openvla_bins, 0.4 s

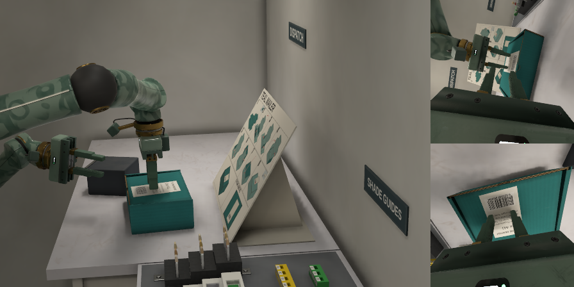R -152 92 1596, 4 96 28, -19 -27 95, 36. L -284 55 1607, 96 17 -21, -12 96 24, 30. Base. Camera 610, -3 -96 -27

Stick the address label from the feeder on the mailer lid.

126 134 130 128 128 128 83 127 128 128 128 128 128 70 128 128 128
